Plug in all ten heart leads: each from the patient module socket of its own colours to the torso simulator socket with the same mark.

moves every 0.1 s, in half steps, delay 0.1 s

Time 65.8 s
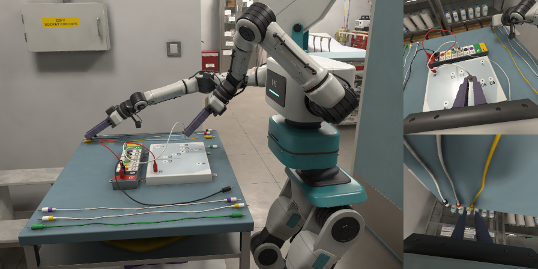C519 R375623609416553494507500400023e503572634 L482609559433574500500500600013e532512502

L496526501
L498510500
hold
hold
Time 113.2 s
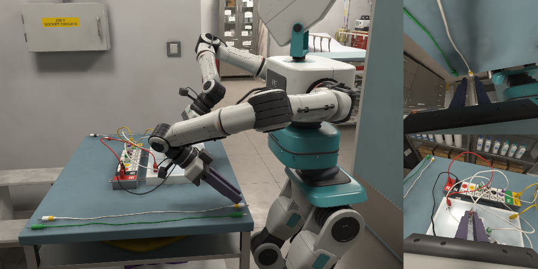C519 R466614537437577489483500599012e504533614 L523623470575566501499500600023e535552437

R504508501 L502522502500498500500
R502510500 L500520500
R500512500 L500516498
R500512498 L500512500500500502477
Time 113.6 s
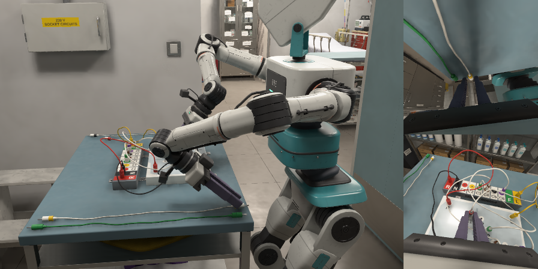C519 R466616538437577489483500599012e504534613 L523627470575566501498500600023e535554438

R502518500
R502524500
R504530501
R504534501
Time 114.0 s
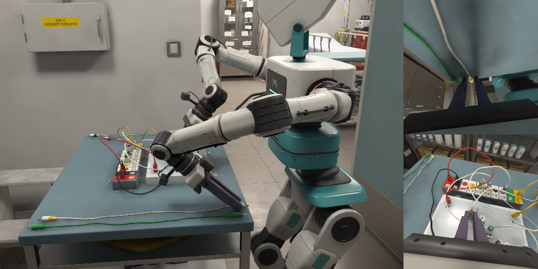C519 R466618538435575489483500599012e503535612 L523628471574567501498500600013e535554437

R504532501
R506522501
R502510500
R500498500
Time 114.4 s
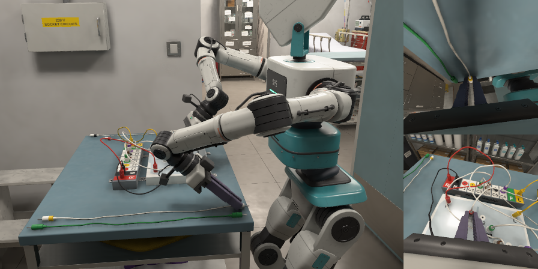C519 R466619537434575489483500599013e503536612 L523628470574567501498500600013e535554437

R500496500
hold
hold
hold
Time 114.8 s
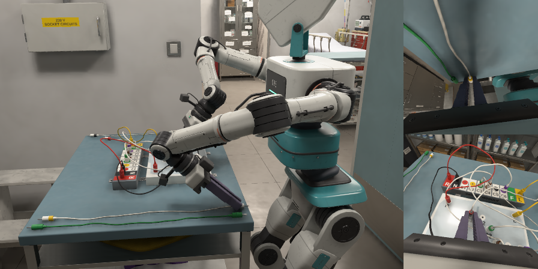C519 R466619538437577489483500599012e503535613 L523628470574567501498500600013e535554437

hold
hold
hold
hold
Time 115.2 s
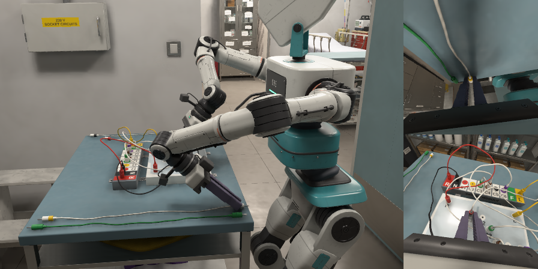C519 R466619538437577489483500599012e503535613 L523628470574567501498500600013e535554437

hold
R500496500500500500510
R500498500500500500506
R500500500500500502510
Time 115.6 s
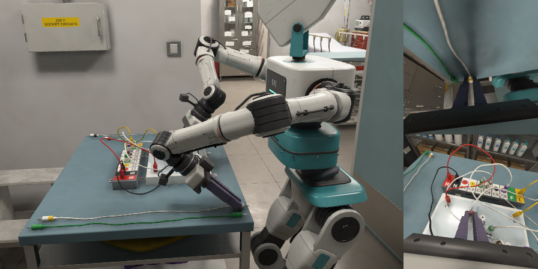C519 R466619538437577489483500599012e503535613 L523628470574567501498500600013e535554437

hold
hold
hold
R502498500 L500496500
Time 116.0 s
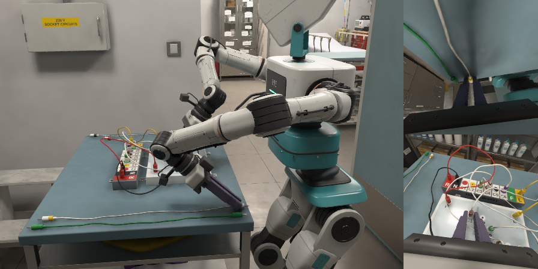C519 R466619537437577489483500599018e503535613 L523628470574567501498500600013e535554437

R508476501 L500478500500504502500
R514450502 L500454502499510508500e509466497
R521422505498500502500 L498430510494526525500e519438495
R527402508491500505500 L495416517487540543500e529418496
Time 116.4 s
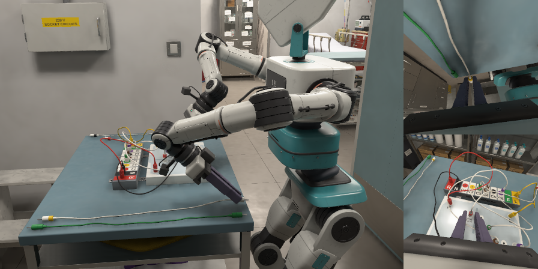C519 R469609538436576488483501599022e506529615 L523619471567574492508503600013e537547436

R520392517470512508500 L488420526485544554500
R503398531452528509500e530474580 L482430536486542561500
R476424547444544505500 L475438545492538566500
R457452558443554499500 L467444554500534567500
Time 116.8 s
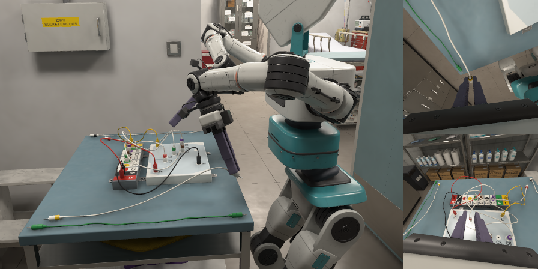C519 R470587545429567479502532595022e512524632 L519603479520593468534524591013e545530437

R441478564444560495500 L455450566508530568500
R435496567446562494500 L443454578515524569500e526464504
R433504566446562494500 L436458585522518564500e517474505
R433504566446562496500 L431464590528512555500e503488507
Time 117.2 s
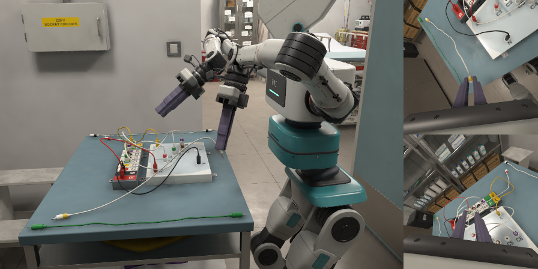C519 R456585559423563486542565563022e512532643 L507592495465591478535534587013e550522438

R433506566444560495500 L427474594532508543500e486500512
R433506566444560497500 L425486593533506534500e473508516
R435506567443560501500 L423500593532506525500e460518522
R435506567443560503500 L423512593532504517500e451526527
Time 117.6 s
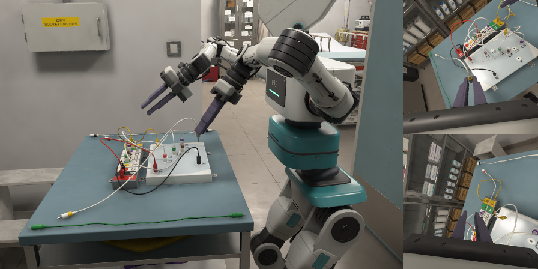C519 R441586574420560496560580505022e513540650 L491589516440580501532522592013e544523442

R433510566443558503500 L421522591530504513500e446532532
R433514566443558505500 L421532589529506511500e446540534
R433516566442558507500 L426550584524504504500
R433522566444558509500 L434568575518504499500
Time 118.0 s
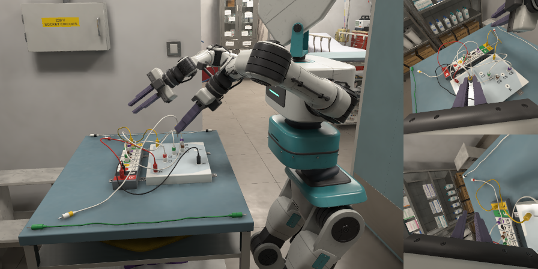C519 R426589589419558506546570445022e513549653 L474595536436574519534505594013e532531451

R433524568444558511500 L448580559510502498500
R435528565441556513500 L464584537505500497500
R437534565441556515500e493536495 L479568521
R437544563443556515500e490536488 L488550510
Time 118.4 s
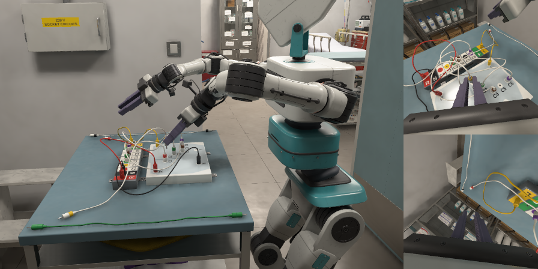C519 R411595604419556516508538408022e512558653 L466611547437574524535500594013e523541459

R439558555445556516500 L494528501
R442572548451552515500
R452584537468538511500
R464588525485524506500
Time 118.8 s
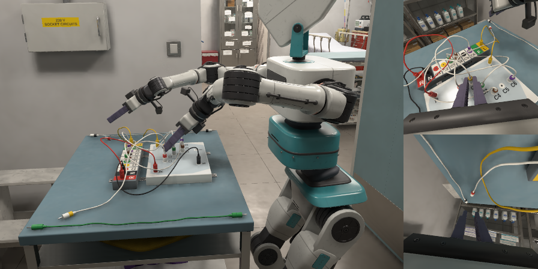C519 R399611616422556527469503405022e508568647 L465614547437574524535500594013e522543460

R476574510494512501500
R486550502
R494524499
hold
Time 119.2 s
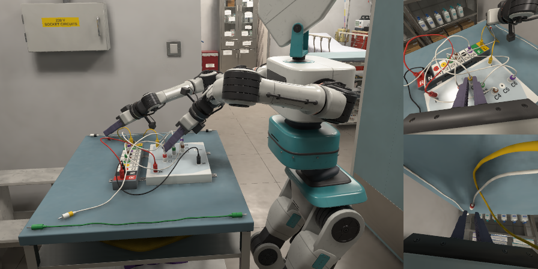C519 R395623618423556530464500407022e506574642 L465615547437574524535500594013e522543460

R500502498
hold
hold
hold
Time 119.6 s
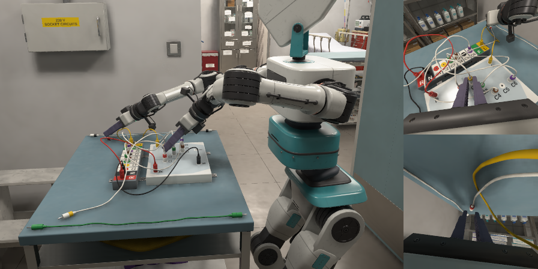C519 R395623618423556530464500407022e506574642 L465615547437574524535500594013e522543460

hold
hold
hold
hold
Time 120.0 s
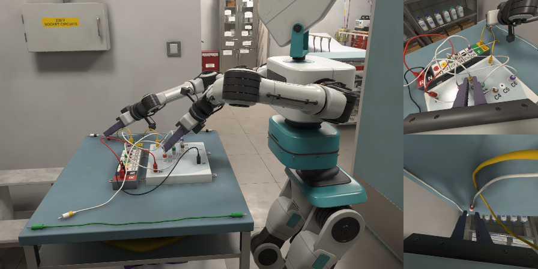C519 R395623617423556530464500407022e506574642 L465615547437574524535500594013e522543460

hold
hold
hold
hold
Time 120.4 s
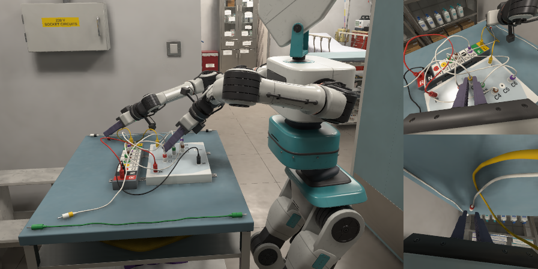C519 R395623617423556530464500407022e506574642 L465615547437574524535500594013e522543460

hold
hold
hold
hold
hold
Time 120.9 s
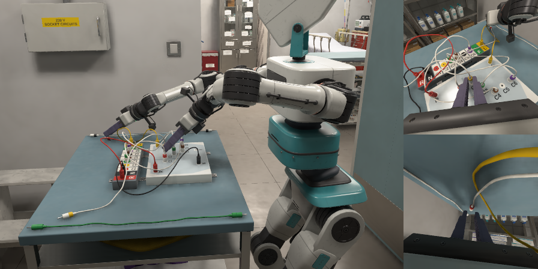C519 R395623617423556530464500407022e506574642 L465615547437574524535500594013e522543460

R500506500500502500500 L500504500498500502500
R500514500500504502500 L498506500497500504500
R498518500 L498508500
R498518500 L500510500
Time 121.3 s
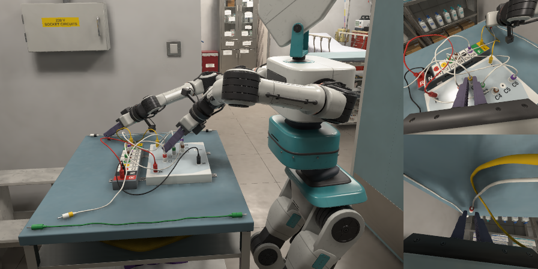C519 R395626617423556531463500407022e506575641 L465616547436574523535501594013e521544461

R500512500 L500512500
R502508500500500500477 L500514500
R500504500 L502518498
L502526498
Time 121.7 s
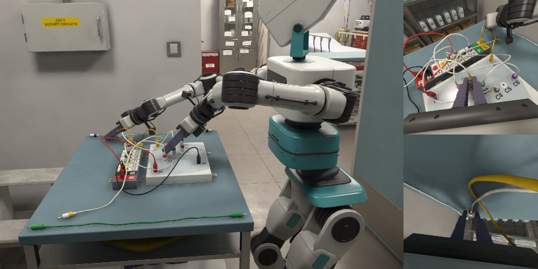C519 R395627617423556531463500407022e506576641 L465618547435573523535501594013e521546461

L504530499
R500502500 L505534497
L505534497
L505522497
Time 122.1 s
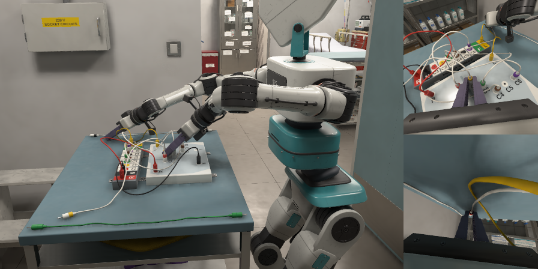C519 R395627617423556531463500407013e506576641 L465620547434571524535501594013e521548461

L502510498
L500498498
L500496500
hold
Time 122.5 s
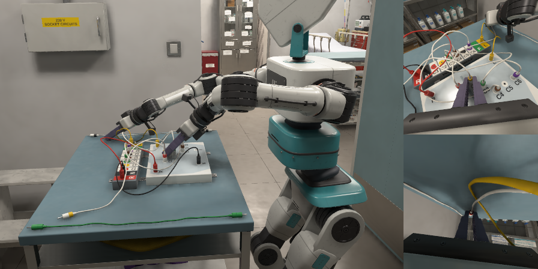C519 R395627617423556531463500407012e506576641 L465620547436574523535501594013e521547461

hold
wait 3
L500498500500500500510
L500500500
hold
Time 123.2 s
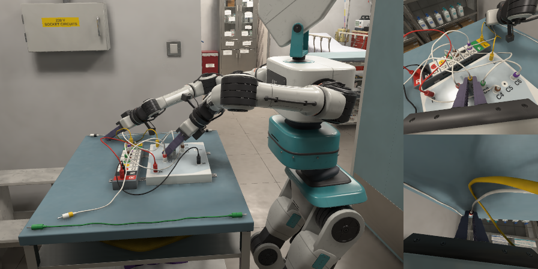C519 R395627617423556531463500407012e506576641 L465620547437574523535501594013e521547461

L500502498
hold
L502498498
L509474497
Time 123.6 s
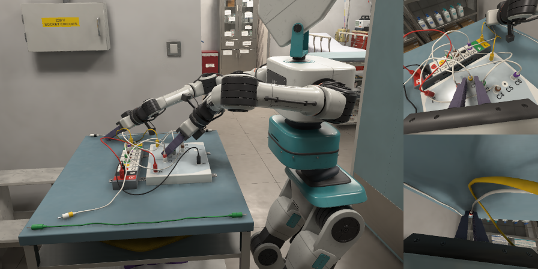C519 R395627617423556531463500407012e506576641 L465620547436574523535501594023e521546461

L515446496502500502500
L524416492505498505500e525446480
L526396486511494506500e536444467
L518392475527478506500
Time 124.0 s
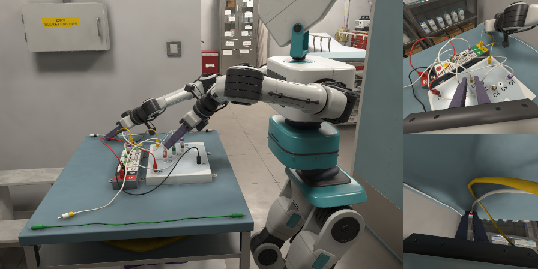C519 R395627617423556531463500407012e506576641 L469605545434571524534499594023e526537456

L504404460546460503500
L482430447555446498500
L464456436557438495500
L450480431558436491500
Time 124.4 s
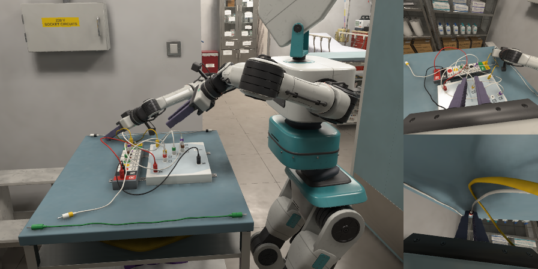C519 R395627617423556531463500407012e506576641 L468586535425562524502466594023e533539445

L444496429556436491500
L444504431556436491500
L444504432558436493500e502530486
L442506430557436497500
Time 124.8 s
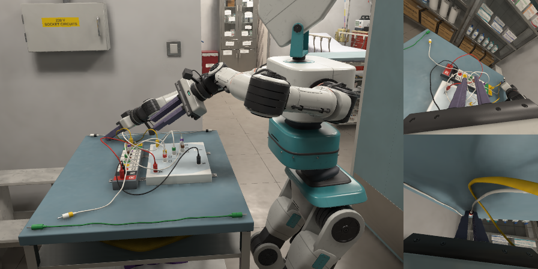C519 R395627617423556531463500407012e506576641 L456585520421559512458432560023e534547440

L444506431559436499500
L444510431561436501500
L444510431558436505500
L444512431558438507500
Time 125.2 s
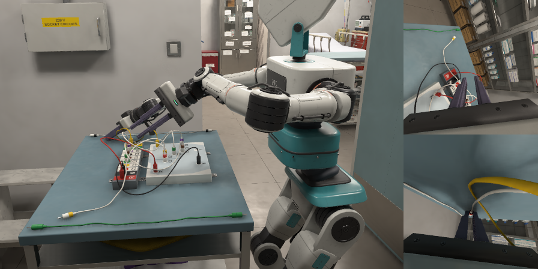C519 R395627617423556531463500407012e506576641 L444587504418557498443418498023e533555439

L444514432559438509500
L444518432561438512500
L446522433559438513500e490530511
Re500496500 L446524433558438517500e488532512
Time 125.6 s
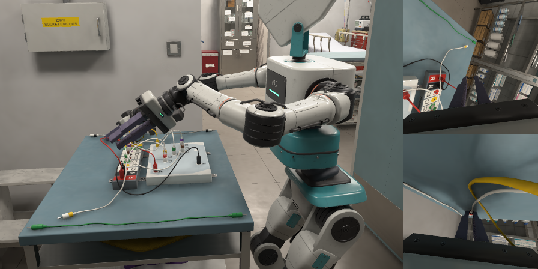C519 R395627617423556531463500407012e506576641 L431591489418556485464430438023e532563440

L445526435558438519500
L447532435557440521500
L449538439555440525500
L450550444553438526500e480538537
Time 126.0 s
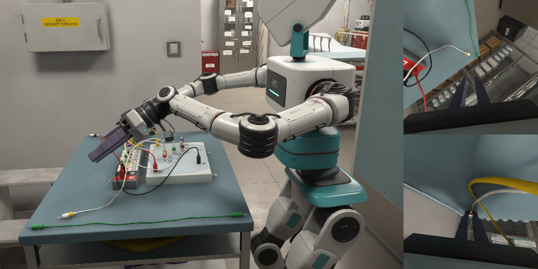C519 R395627617423556531463500407012e506576641 L419598474421554471510464407023e528572446

L451564448549440526500e475516543
L458582457533452519500e473504546
L465588468519466511500e472498550
L475576480507482505500e482502540
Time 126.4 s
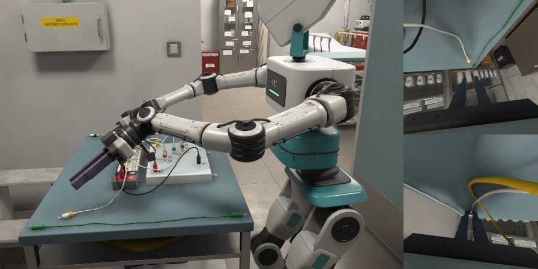C519 R395627617423556531463500407012e506576641 L410614463428553456551497414023e522574456

L483552491e490498523
L492528499
hold
hold
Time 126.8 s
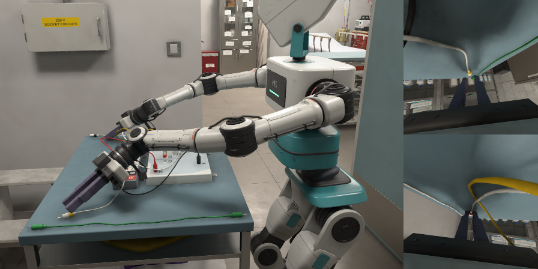C519 R395627617423556531463500407012e506576641 L406623461429553453555499416023e521574460

hold
hold
L500508502
L500516502502502500500e500502500
L500520502e500500500
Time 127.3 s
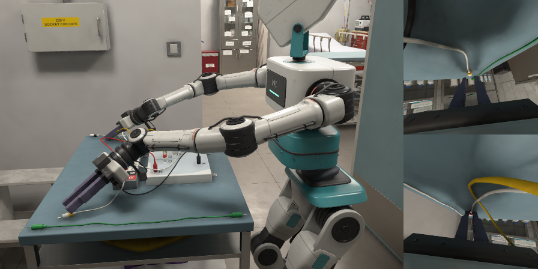C519 R395627617423556531463500407012e506576641 L406625461429553454554500416023e521575460

L500518500e497498504
L500514502e497498504
L498508502500500500477
L500506500
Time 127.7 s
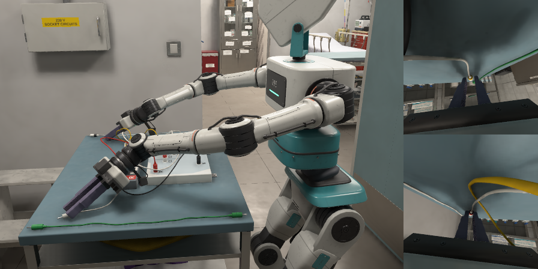C519 R395627617423556531463500407012e506576641 L406628461429553454554500416023e520574460

L500504500
hold
hold
hold
L500496500
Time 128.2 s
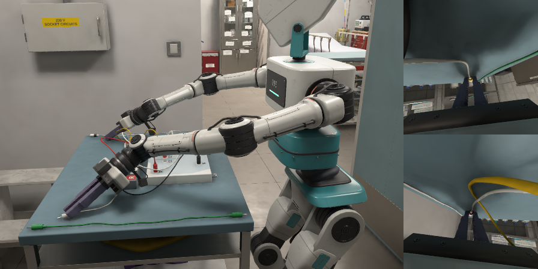C519 R395627617423556531463500407012e506576641 L406628461429553454554500416013e520575460

L500476500
L500450500496504499500
L503426505485516492500
L507412507471530481500
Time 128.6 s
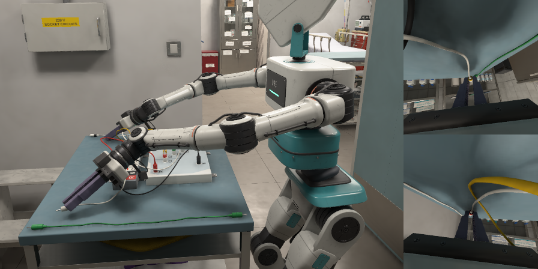C519 R395627617423556531463500407012e506576641 L407618461428552455549494413013e521569457

L512412516458542473500
L517422523450550468500
L521434534447552465500
L524442542447554465500
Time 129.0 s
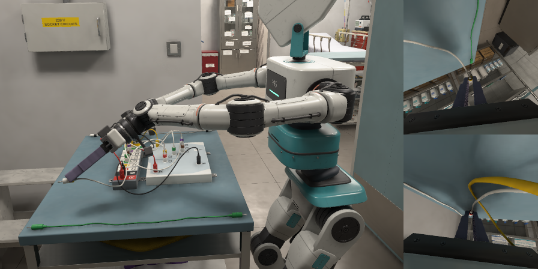C519 R395627617423556531463500407012e506576641 L410600466425555463511454412013e524556451

L529450549446556467500
L530458551446556469500e513444496
L532464554448558472500
L533468558448558472500
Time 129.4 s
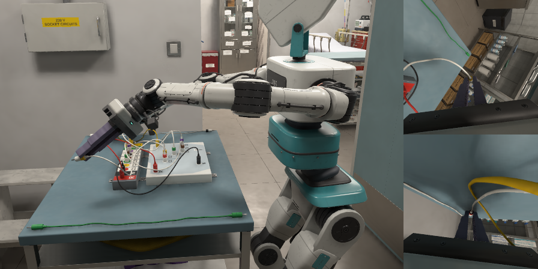C519 R395627617423556531463500407012e506576640 L417590478424559473463426443013e527544450

L533474560447558474500
L533480562447560474500
L533484562447560476500
L533488562449562478500
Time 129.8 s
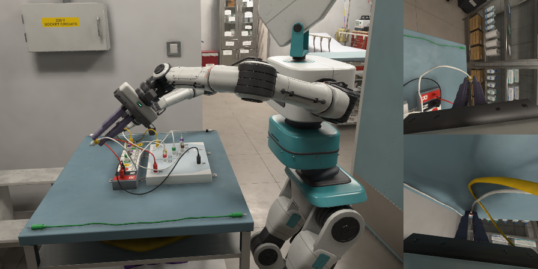C519 R395627617423556531463500407012e506576641 L425585491426564482435424499013e529536451

L533496562449562478500
L533500564450564480500
L533506564450564480500
L533510564450564480500
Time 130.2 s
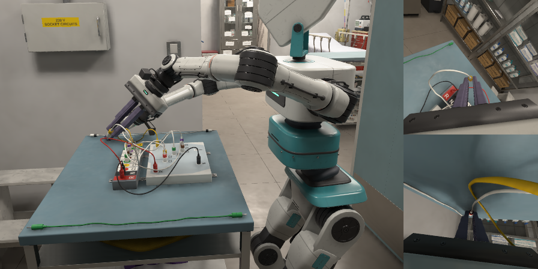C519 R395627617423556531463500407012e506576641 L432585506430571491438446557013e529531455

L533516564452566482500e496482526
L531522562454568483500
L529532559456568481500
L526544557458564481500
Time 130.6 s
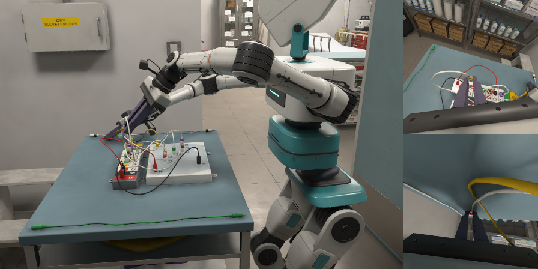C519 R395627617423556531463500407012e506576641 L439590519438578499474480594013e527529461

L520570552468550483500
L511592544478534484500
L491598533489518490500
L469586519496506497500
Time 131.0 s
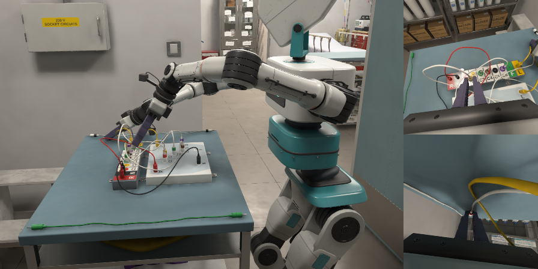C519 R395627617423556531463500407012e506576641 L441608529447585500500500600013e521537469

L460552508
L462518500
L476502498
hold
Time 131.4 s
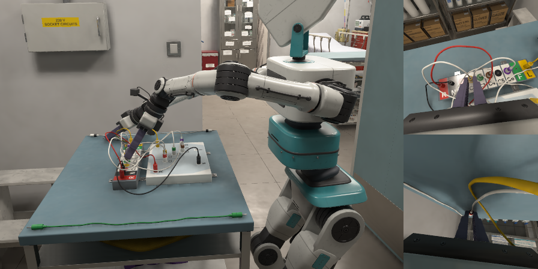C519 R395627617423556531463500407012e506576641 L434615530447585501501500600013e517543474

L498498500
hold
hold
L498500498498500502500
L498502498
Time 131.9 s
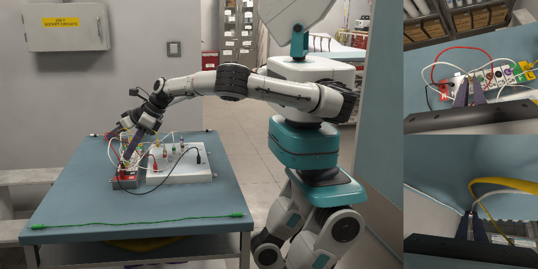C519 R395627617423556531463500407012e506576641 L434615530447585500501500600013e517542474

L500506500
L500510502
L500512502
L498512500
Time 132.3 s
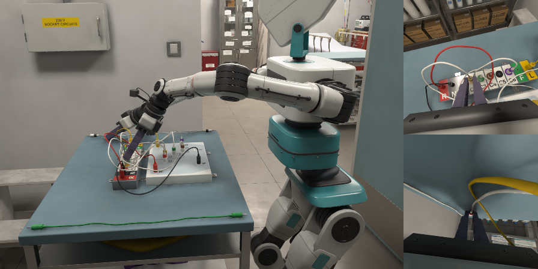C519 R395627617423556531463500407012e506576641 L434616530446584500501501600013e517543474

L500516500
L502524498
L502532498
L504532499
